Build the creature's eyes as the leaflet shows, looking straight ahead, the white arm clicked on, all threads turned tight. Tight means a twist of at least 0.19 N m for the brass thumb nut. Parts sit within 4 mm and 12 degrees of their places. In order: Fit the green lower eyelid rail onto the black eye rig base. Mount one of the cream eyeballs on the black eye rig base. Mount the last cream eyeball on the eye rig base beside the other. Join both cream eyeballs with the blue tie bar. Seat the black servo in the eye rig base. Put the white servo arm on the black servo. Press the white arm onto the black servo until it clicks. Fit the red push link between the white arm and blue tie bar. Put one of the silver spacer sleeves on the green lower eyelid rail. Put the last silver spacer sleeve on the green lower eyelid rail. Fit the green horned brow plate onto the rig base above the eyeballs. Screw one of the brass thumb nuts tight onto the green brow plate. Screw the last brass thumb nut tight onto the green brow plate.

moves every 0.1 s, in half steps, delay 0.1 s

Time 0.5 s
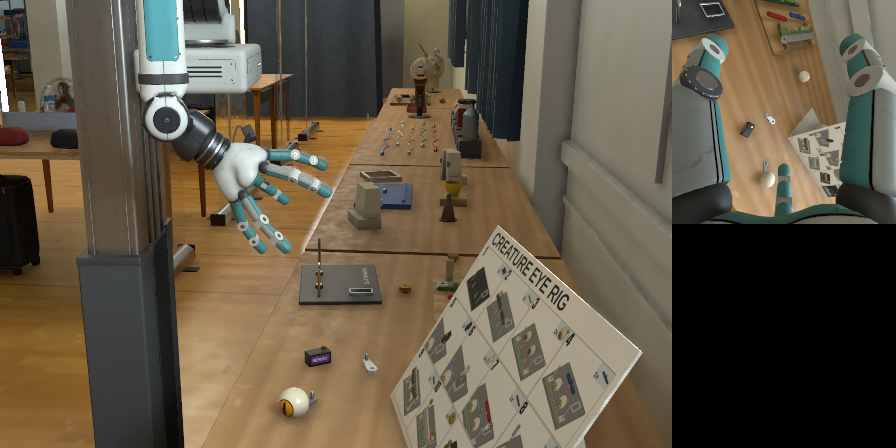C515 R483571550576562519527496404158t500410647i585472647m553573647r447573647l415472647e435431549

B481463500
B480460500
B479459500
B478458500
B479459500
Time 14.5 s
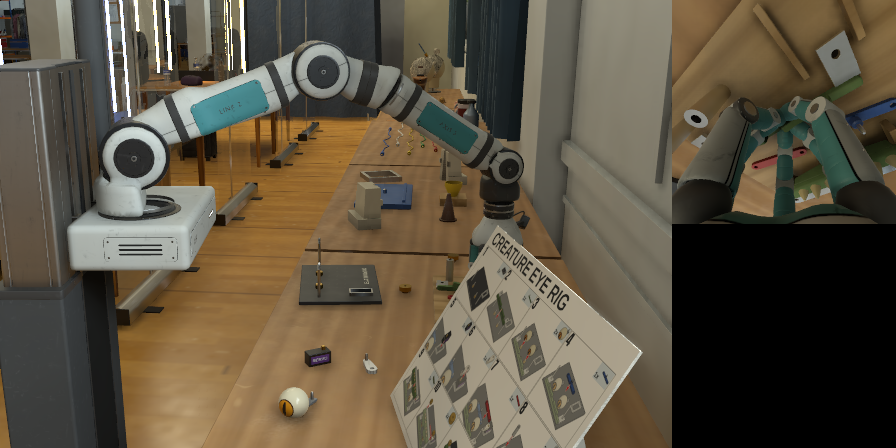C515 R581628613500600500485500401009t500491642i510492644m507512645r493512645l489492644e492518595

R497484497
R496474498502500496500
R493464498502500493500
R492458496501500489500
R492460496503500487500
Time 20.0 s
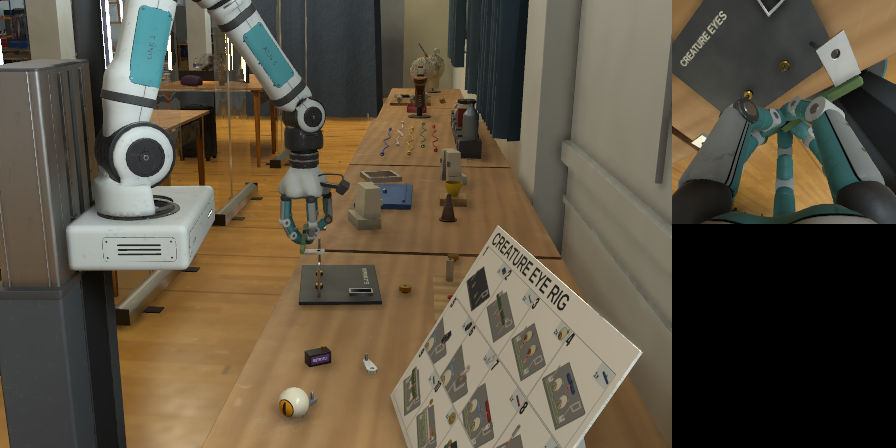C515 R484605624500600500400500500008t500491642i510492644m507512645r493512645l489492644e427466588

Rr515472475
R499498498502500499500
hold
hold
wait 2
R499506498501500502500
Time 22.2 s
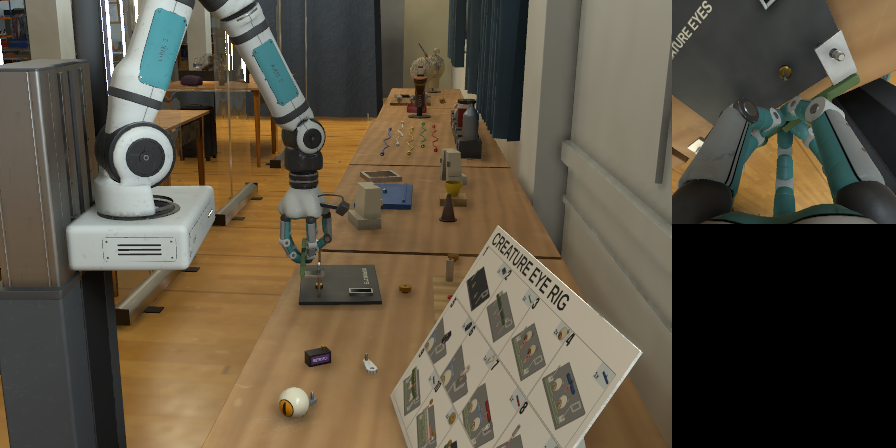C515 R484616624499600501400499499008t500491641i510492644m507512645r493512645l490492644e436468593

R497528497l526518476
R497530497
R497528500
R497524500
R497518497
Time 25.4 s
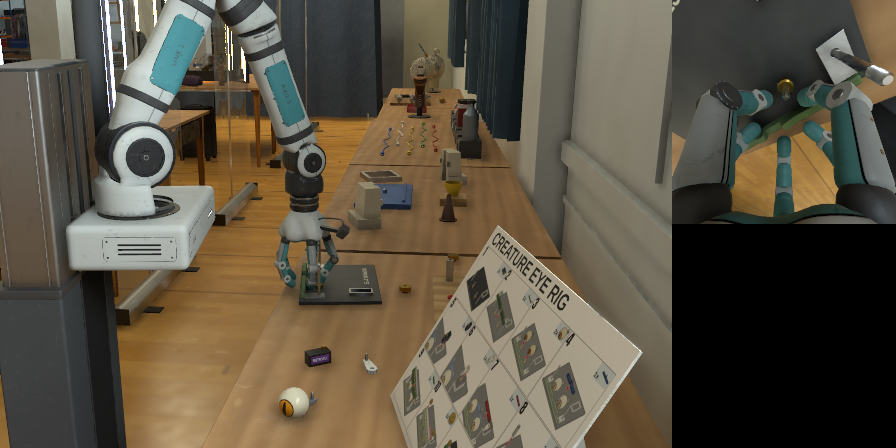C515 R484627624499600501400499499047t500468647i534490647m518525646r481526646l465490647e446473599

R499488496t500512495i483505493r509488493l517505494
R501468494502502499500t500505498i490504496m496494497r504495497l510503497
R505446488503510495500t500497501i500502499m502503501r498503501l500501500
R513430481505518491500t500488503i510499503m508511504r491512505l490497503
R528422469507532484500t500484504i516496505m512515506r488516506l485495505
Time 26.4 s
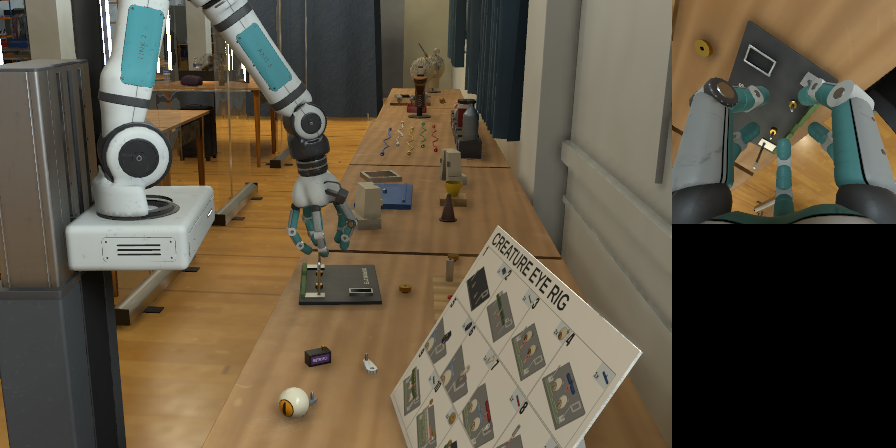C515 R497604610517598506411512545059t500462647i535489647m522530646r478530647l465489646e425465583

R567488431511566494500
R567492431512568495500
R569494432512568495500
R569496432512568495500
R567498431512568495500
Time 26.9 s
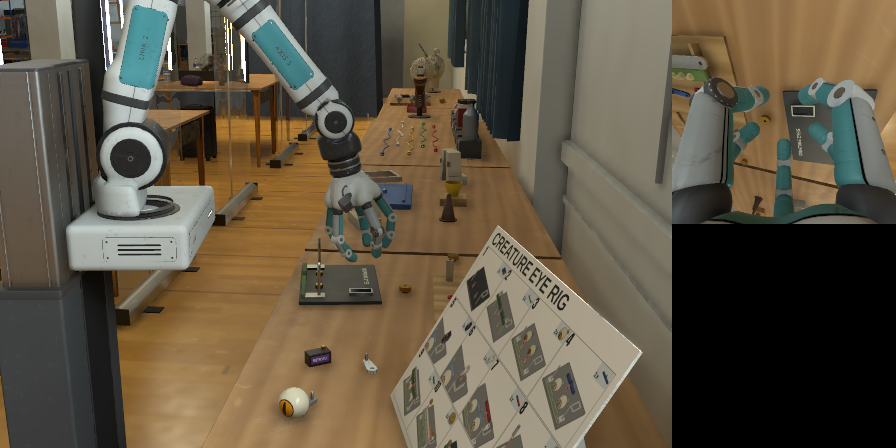C515 R516601592524597504457507590059t500462647i536489647m522531646r478530647l464488646e431466581

R567500431512566495500
R567500431513566494500
R567500431513566494500
R566500432515566493500
R566502432515568493500
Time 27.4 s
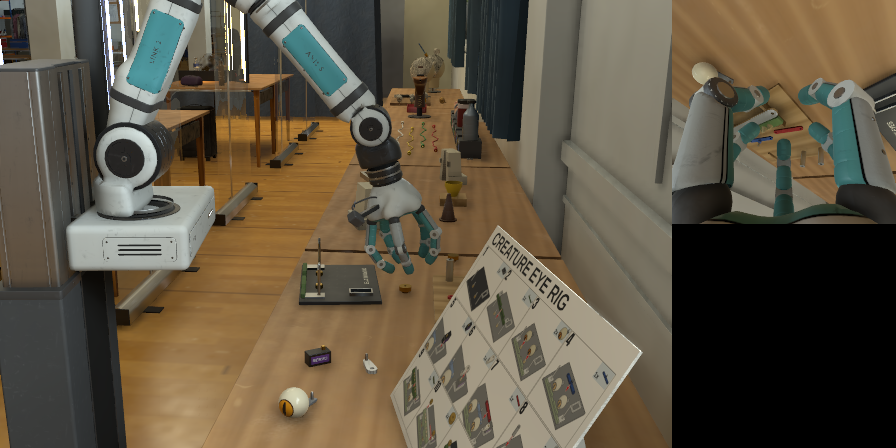C515 R536601573529596499520495598059t500462647i536489647m522531646r478530647l464488646e444470577

R565502431516568492500
R566506432516566492500
R566514432518564493500
R564524436518562493500
R552536449513548494500
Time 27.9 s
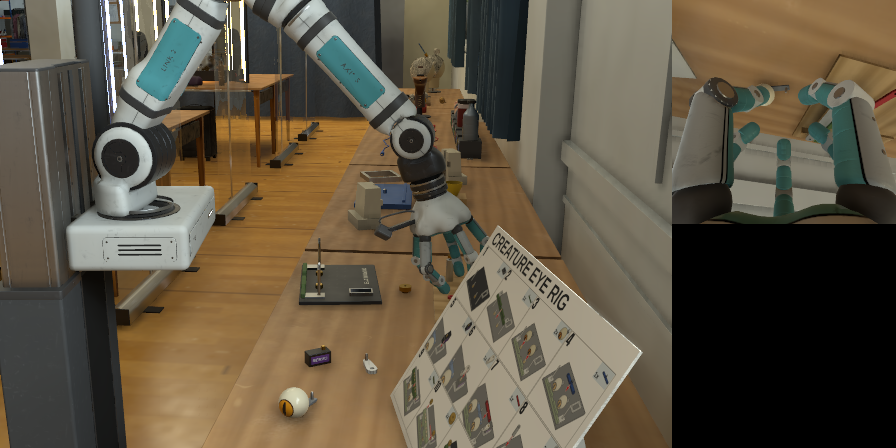C515 R555603554533594495573478564059t500462647i536489647m522531646r478530647l464488646e458477570

R538542468507530496500
R524538482503516497500
R512528493
R503514497
hold
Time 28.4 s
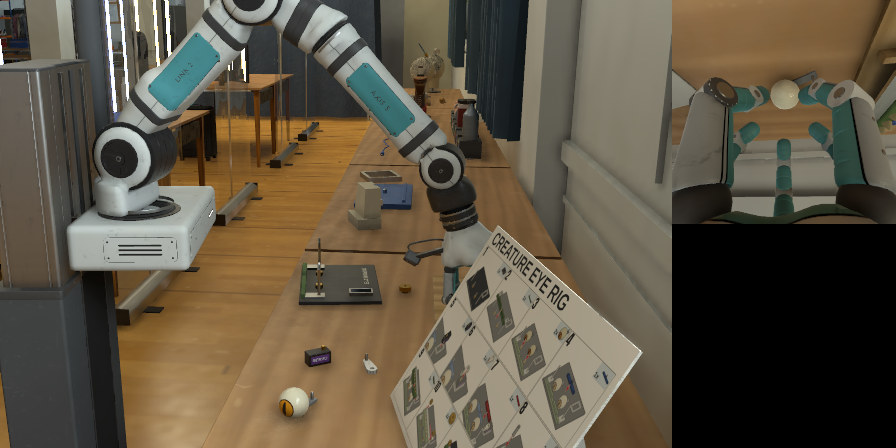C515 R565613546533594493587472541059t500462647i536489647m522531646r478530647l464488646e470486566

hold
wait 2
R498498501
R500498503
hold
hold
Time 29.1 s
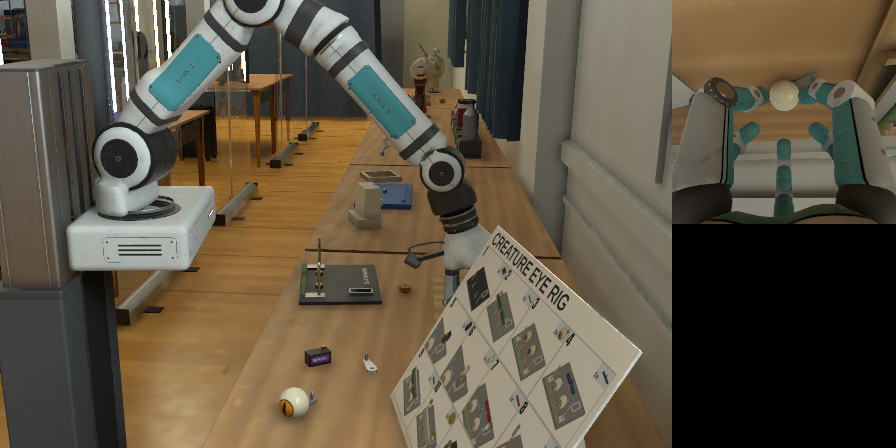C515 R565614546534594492587472541059t500462647i536489647m522531646r478530647l464488646e470486566

hold
R499502498503500503500
R503508497504500507500
R506514498505500512500
R507518496506500513500
R509522495508500516500
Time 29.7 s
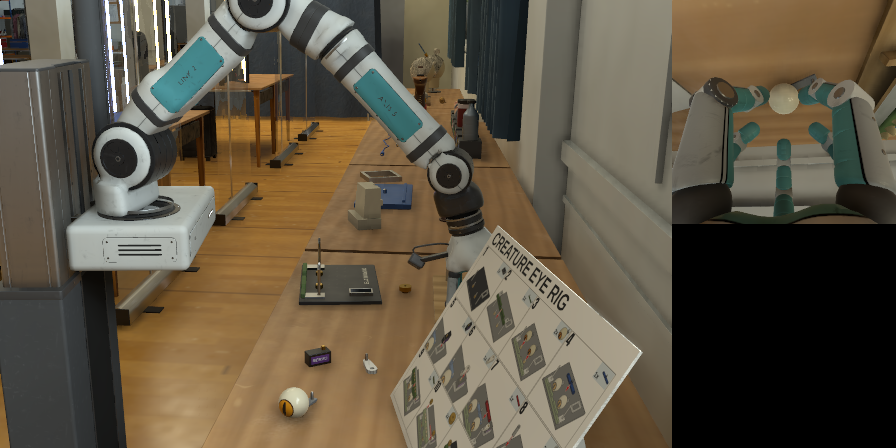C515 R566616546529596495588476541059t500462647i536489647m522531646r478530647l464488646e473489565

R510524497508500519500
R510524497507498518500
R509522495507500515500
R506522498505500512500
R504524499502500506500
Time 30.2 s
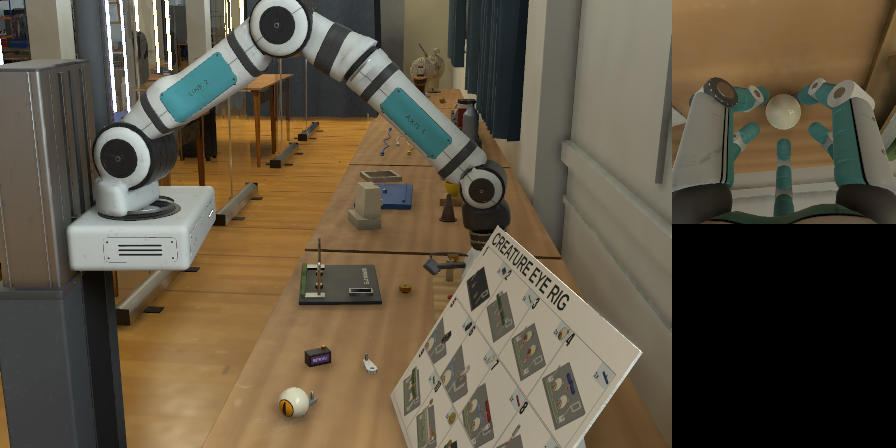C515 R569623545513599502591488540059t500462647i536489647m522531646r478530647l464488646e481499562

R502518499501500502500
R499508498
hold
R498500501
hold
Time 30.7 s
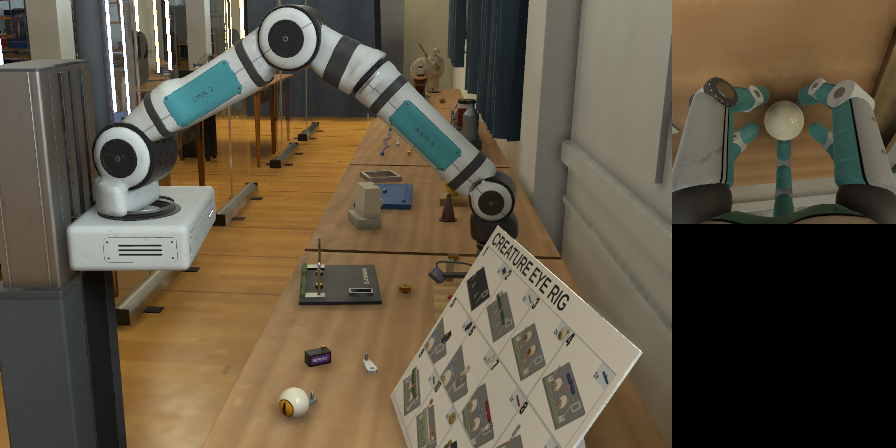C515 R570627545510599503591490539059t500462647i536489647m522531646r478530647l464488646e484503562

hold
R499498498t500502500i498500500m499499500r501499500l501500500
Rt500505500i495502500m497496500r503496500l505501500
Rt500508500i492503500m495494500r505493500l508503500
Rt500510500i490503500m494492500r506491500l510503500
Rt500508500i493502500m494491500r506492500l510503500
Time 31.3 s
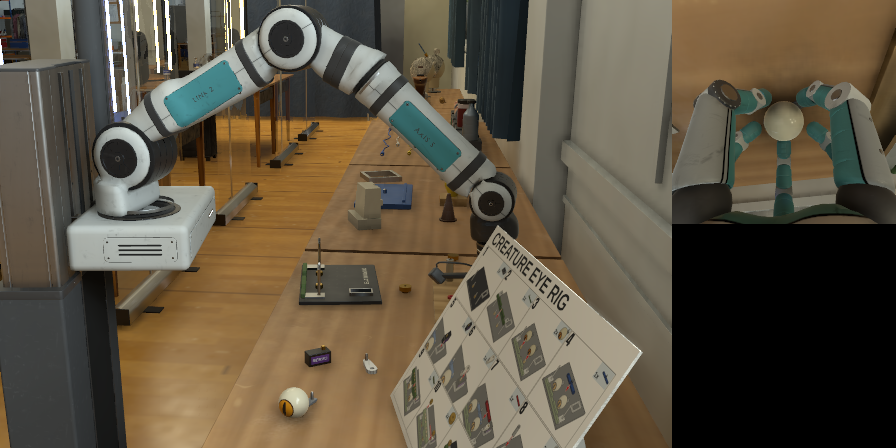C515 R570627545510599503591490540051t500467647i532490647m520528646r480527647l468489647e484503562

Rt500505500i495502500m498496500r503496500l505502500
Rt500502499i497501499m500499499r502498499l502501499
Rt500510495i486504493m493490494r508489493l512504494
Rt500517491i476508486m486481487r515480486l523507487
Rt500522488i470510481m482476483r518474481l529509482
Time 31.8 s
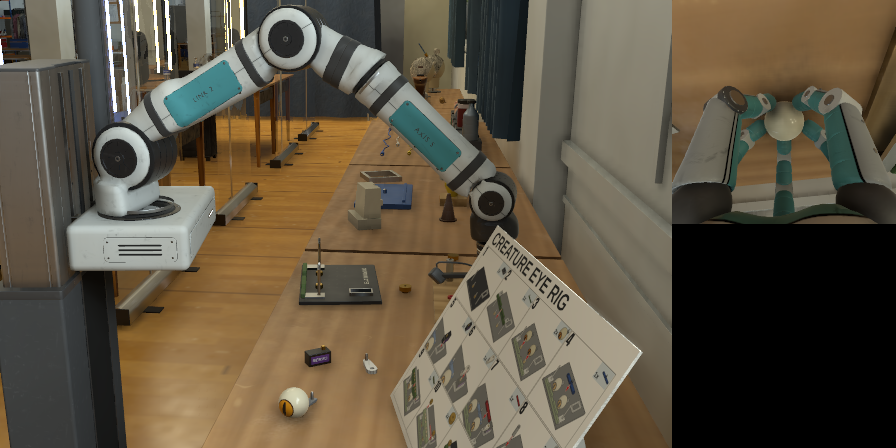C515 R570627545510599503591490540039t500473647i526492647m517523646r484522647l474492647e484503562

Rr518475482l528509483
R497492500i471509483
R497486500
R497476500499500498500
R494470499497500497500
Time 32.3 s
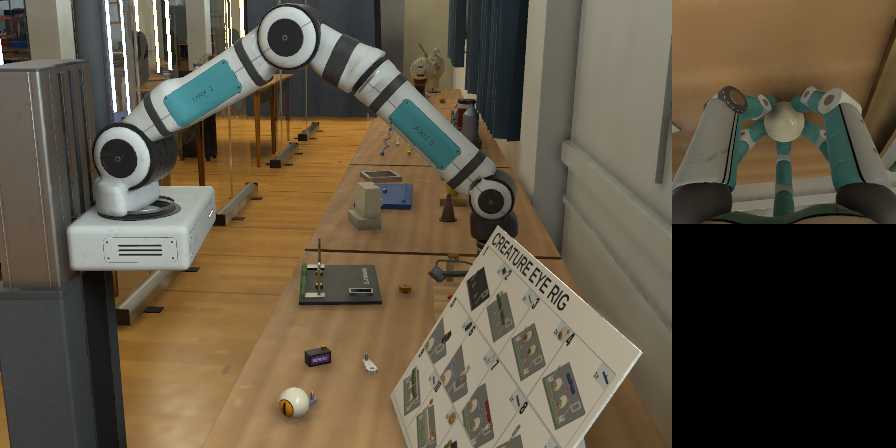C515 R570626545510599503591490540037t500474646i525492646m515522645r484521646l475492646e483502562

R490462501496500493500
R487458500497500490500
R490464501498500491500
R493474501498500494500
hold
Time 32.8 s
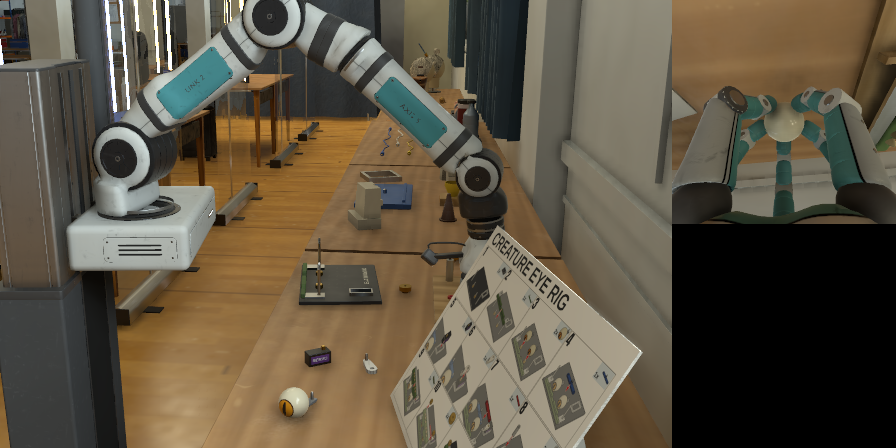C515 R568617545516599500590485540037t500474646i525492646m515522645r484521646l475492646e477494563

R497494500499500498500
Ri472510483m484477485
hold
R497498500502502499500
R491490505502506496500
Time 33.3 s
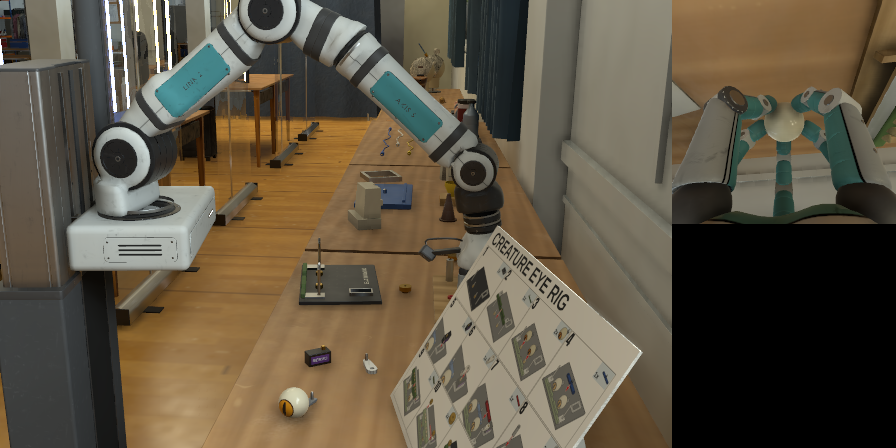C515 R568615545518598499590484540037t500474646i525492646m515522645r484521646l475492646e476493564

R483480514499510493500
R469470528501518489500
R454466541505528488500
R436464558508540488500
R424468571514550488500
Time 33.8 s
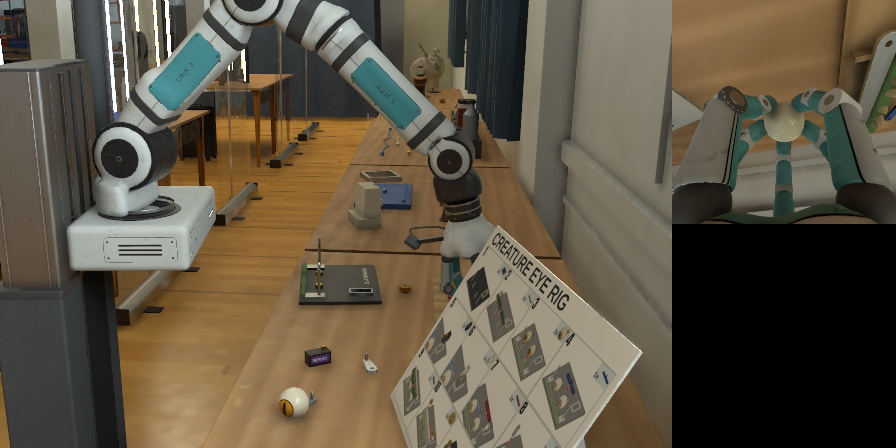C515 R561610551525597498594476526037t500474646i525492646m515522645r484521646l475492646e468484568

R418476576519554492500
R418482576520554496500
R419488578523554499500
R417492579524554501500
R416496578524554504500
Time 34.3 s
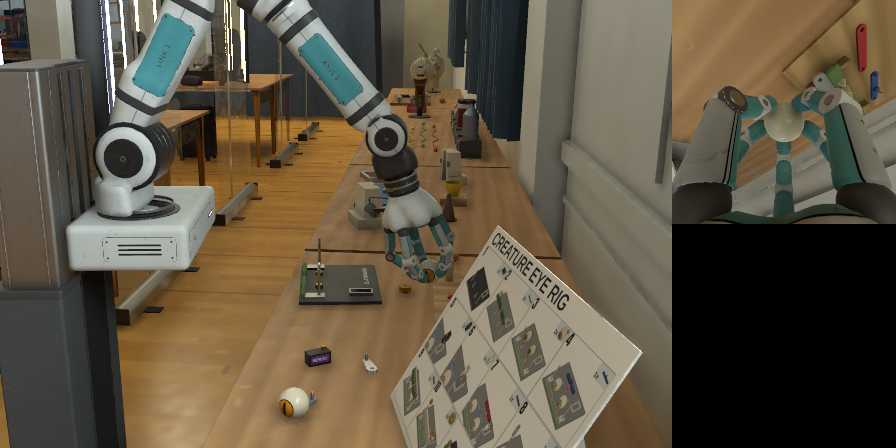C515 R540604572531595499592470474037t500474646i525492646m515522645r484521646l475492646e449472576

R416496578524554506500
R416498578524554506500
R418500576522554508500
R419502575519554510500
R422504575516552513500
